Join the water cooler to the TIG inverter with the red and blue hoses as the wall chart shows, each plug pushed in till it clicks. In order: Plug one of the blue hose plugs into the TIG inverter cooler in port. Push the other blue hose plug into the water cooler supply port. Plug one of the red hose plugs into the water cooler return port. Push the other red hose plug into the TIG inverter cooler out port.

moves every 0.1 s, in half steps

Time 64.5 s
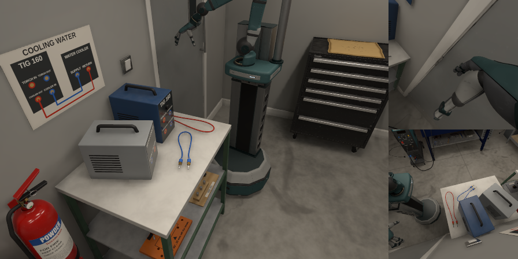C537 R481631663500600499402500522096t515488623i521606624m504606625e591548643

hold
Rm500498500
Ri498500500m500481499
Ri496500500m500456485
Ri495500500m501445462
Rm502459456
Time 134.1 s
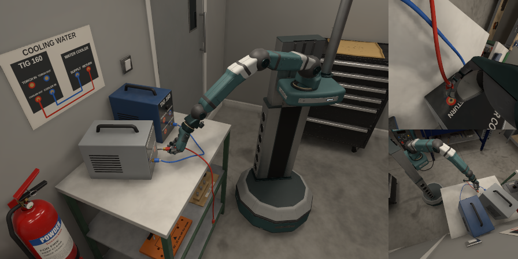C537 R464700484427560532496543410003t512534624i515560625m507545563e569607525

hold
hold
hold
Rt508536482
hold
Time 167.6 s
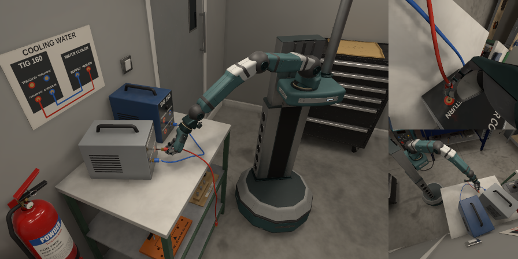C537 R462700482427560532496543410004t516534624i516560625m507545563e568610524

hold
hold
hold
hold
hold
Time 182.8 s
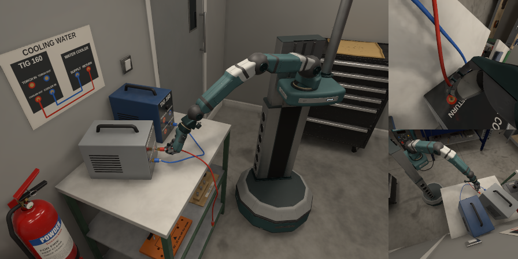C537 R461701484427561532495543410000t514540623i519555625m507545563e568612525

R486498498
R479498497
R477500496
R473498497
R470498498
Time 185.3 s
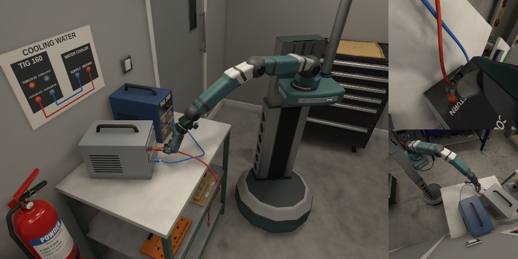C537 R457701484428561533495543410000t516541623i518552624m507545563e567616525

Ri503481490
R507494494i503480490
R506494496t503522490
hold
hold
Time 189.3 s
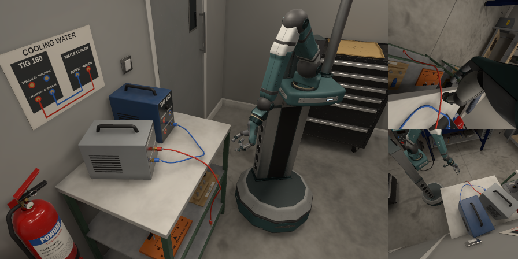C537 R544697485419558509523546414019t515523624i515571626m506543574e600568523

R556592492500490500500
R547600493500490500500
R537602495500492500500
R530604496500494500500
R526606496500494500500
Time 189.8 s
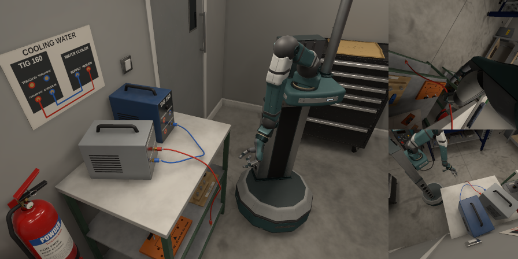C537 R556727484418558503530547417019t515523624i515571626m506543574e591589508

R521608496500494500500
R516608498500496500500
R512608499
R509606500500498500500
R507604499
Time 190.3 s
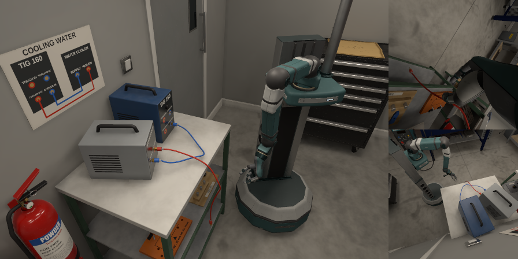C537 R559756484418557501532547418019t515523624i515571626m506543574e585619499

R505596498500498500500
R505584498
R503564499
R503542499
R503520499
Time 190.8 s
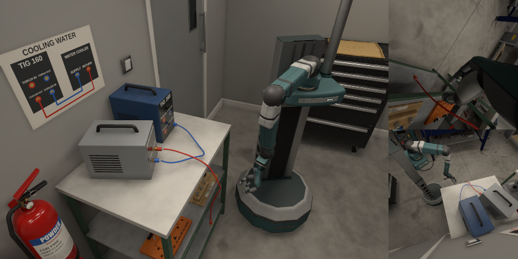C537 R559773484418557501532547418019t515523624i515571626m506543574e584639498

hold
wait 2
R500500500
B505500496
B515500489
B526500481
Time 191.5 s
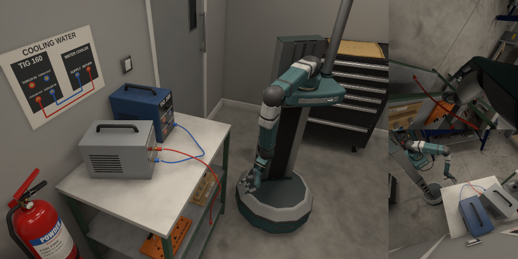C537 R558773483418557501531547417019t515523624i515571626m506543574e584640496

B535499474
B544499467
B552498463
B559498458
R498502499 B563497454
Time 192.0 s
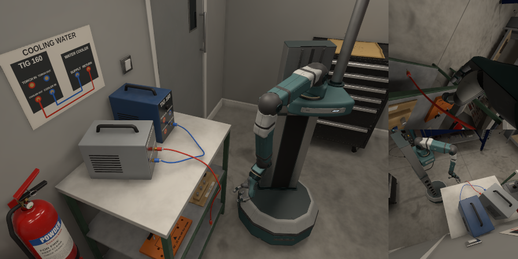C537 R548774469419557512521547414019t515523624i515571626m506543574e574640479

R497500501500500500500 B567497452
R499500502 B568497452
B568497452
B566497452
B563497455
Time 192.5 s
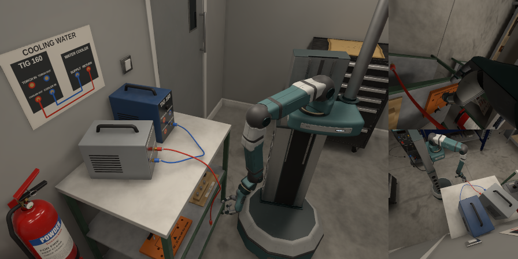C537 R529774452422557527504547412019t515523624i515571626m506543574e557640457

B557498459
B550498464
B542498469
R500500500 B533499477
B523499486
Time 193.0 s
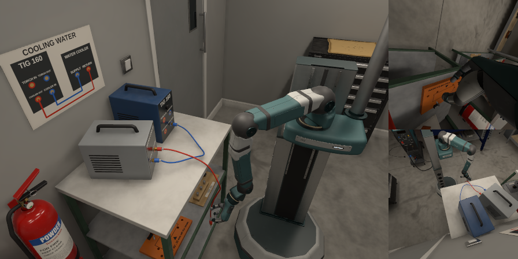C537 R515774443426557536493547412019t515523624i515571626m506543574e543640444

B512499492
R502498501
hold
hold
hold
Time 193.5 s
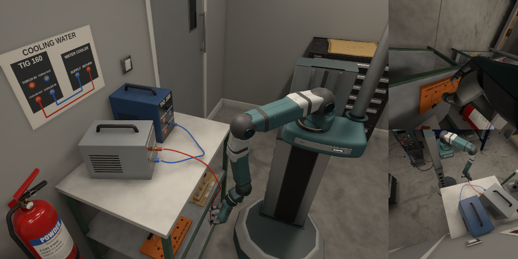C537 R513774441427557537492547412019t515523624i515571626m506543574e541640442

B500500500
R500506500e500506500
R500518500e500518500
R500530500e500530500
R500540500e500540500
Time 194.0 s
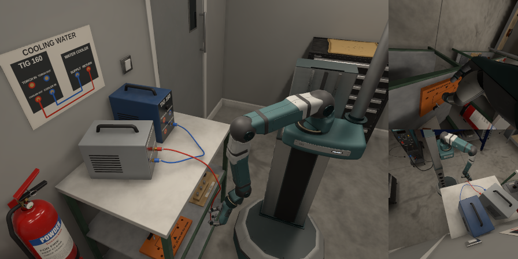C537 R513777441427557537492547412019t515523624i515571626m506543574e541643442

R500548500e500548500
R500554500e500554500
R500552500e500552500
R500548500e500548500
R500544500e500544500
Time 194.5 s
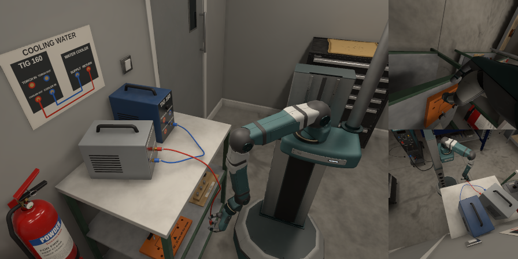C537 R513791441427557537492547412019t515523624i515571626m506543574e542657442

R500542500e500542500
R500542500e500542500
R500542500e500542500
R500540500e500540500
R500538500e500538500
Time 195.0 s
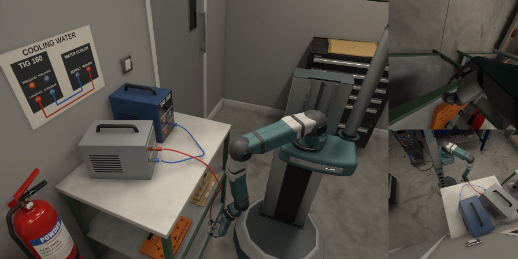C537 R513802441427557537492547412019t515523624i515571626m506543574e542669442

R500538500e500538500
R500536500e500536500
R500534500e500534500
R500534500e500534500
R500534500e500534500
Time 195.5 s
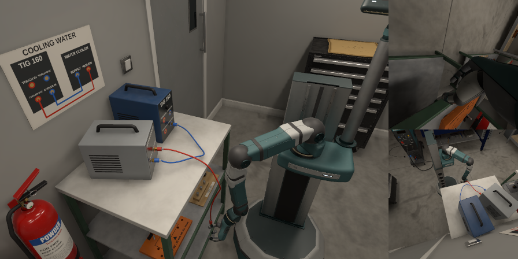C537 R513811441427557537492547412019t515523624i515571626m506543574e542678442

R500526500e498526499
R500516500e498516499
hold
hold
hold
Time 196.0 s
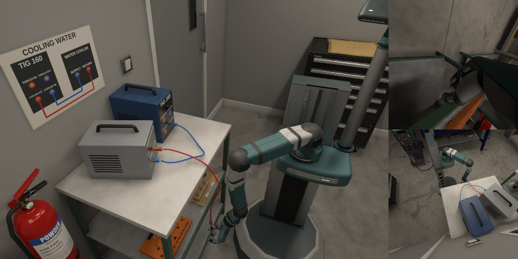C537 R512816441427557537492547412019t515523624i515571626m506543574e541682442

hold
hold
R507504503495506498500
R516506507488514497500
R521510512483522494500
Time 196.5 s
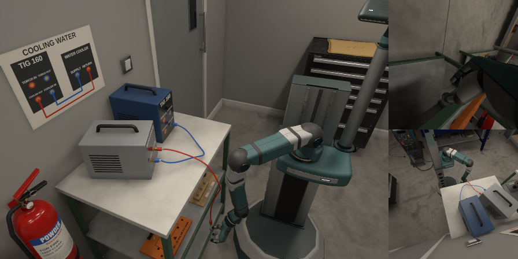C537 R515817442430560539487542410019t515523624i515571626m506543574e541683442

R525512513479526493500
R526512516476528494500
R523510517476530494500
R523512517476530494500
R521512516478530495500
